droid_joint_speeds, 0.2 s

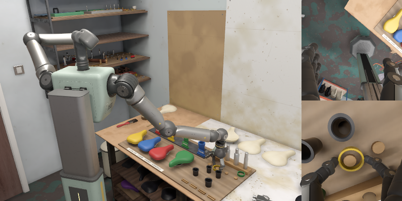R joints 13 30 61 48 -22 -84 -78, 314 -716 31, -3 7 -100, 82 57 1, 50, tips 0 -36 145, 23 102 129, 0 32 147, -23 102 129. L joints 149 43 -128 116 -79 38 -118, 451 261 537, 0 0 -100, 0 -100 0, 126, tips 0 76 145, 23 -74 147, 0 -74 147, -23 -74 147. Torso joints 870. Base. Camera -1139 -769 1059, 88 29 -36, 29 -95 -5

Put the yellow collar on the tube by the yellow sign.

[0.00, 0.00, 0.00, 0.00, 0.00, 0.00, 0.00, 0.74, 0.000, 0.046, -0.010, 0.000, -0.036, 0.026, 0.000, -0.062, -0.020, 0.000, -0.022, 0.017, 0.00, 0.00, 0.00, 0.00, 0.00, 0.00, 0.00, 0.00, 0.000, 0.000, 0.000, 0.000, 0.000, 0.000, 0.000, 0.000, 0.000, 0.000, 0.000, 0.000, 0.000, 0.000, 0.000, 0.00]
